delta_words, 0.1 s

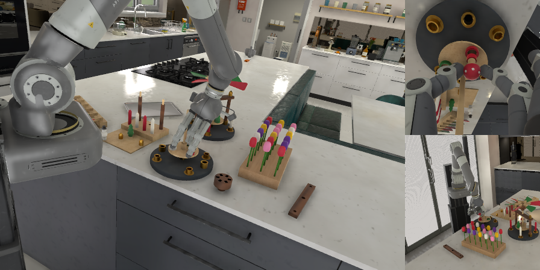R 30 445 907, -24 97 5, -36 -4 -93, 24, tips 0 -26 176, 30 96 176, 0 21 178, -30 95 176. Base. Camera 569, 6 43 90, 99 -14 0

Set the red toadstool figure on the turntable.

R left 1 down 6 cw 1 close 15t500508497i500500500m500487496r500500500 B500500500
